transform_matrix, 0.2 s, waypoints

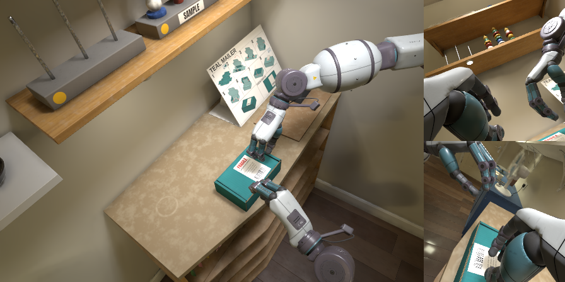R 725 -47 998, 1 10 -99, 8 99 10, 20, tips 21 38 153, 30 78 154, 6 78 154. L 620 102 1044, 85 -16 -50, -51 -3 -86, 17, tips 22 -39 153, 30 -77 155, 6 -77 154. Base. Camera 381 412 1722, 54 -39 -74, -70 -70 -14
right matrix: -0.996 0.084 0.011 0.725 0.085 0.991 0.102 -0.047 -0.002 0.102 -0.995 0.998; gripper: 0.020; thumb: 0.021 0.038 0.153; index: 0.030 0.078 0.154; middle: 0.006 0.078 0.154
left matrix: -0.122 -0.507 0.853 0.620 -0.987 -0.026 -0.156 0.102 0.101 -0.862 -0.497 1.044; gripper: 0.017; thumb: 0.022 -0.039 0.153; index: 0.030 -0.077 0.155; middle: 0.006 -0.077 0.154
base: 0.000 0.000 0.000

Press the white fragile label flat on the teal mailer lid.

right matrix: -0.998 0.058 0.008 0.743 0.058 0.981 0.184 -0.084 0.003 0.184 -0.983 1.032; index: 0.030 0.078 0.155
left matrix: -0.121 -0.507 0.853 0.621 -0.988 -0.026 -0.155 0.101 0.100 -0.862 -0.498 1.044; thumb: 0.022 -0.040 0.153
